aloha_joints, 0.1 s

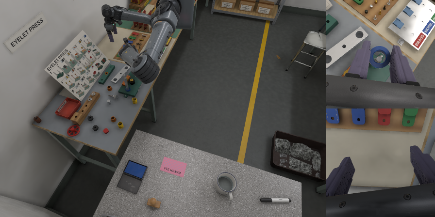R joints 18 -7 -7 92 -12 -111 21, 516 -138 935, 0 0 -100, 0 100 0, 94. L joints 61 85 -97 141 -27 -6 -126, 291 163 1012, 20 -68 -71, -96 -28 0, 35. Torso joints 512. Base. Camera -76 1171 1919, 10 -55 -83, -99 -12 -4
[1.065, 1.475, -1.697, 2.463, -0.464, -0.107, -2.198, 0.37, 0.318, -0.123, -0.123, 1.599, -0.218, -1.939, 0.359, 1.00, 0.512, 0.000, 0.000, 0.000]

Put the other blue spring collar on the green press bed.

[1.001, 1.431, -1.731, 2.401, -0.392, -0.124, -2.273, 0.26, 0.318, -0.123, -0.122, 1.599, -0.218, -1.938, 0.359, 1.00, 0.512, 0.000, 0.000, 0.000]
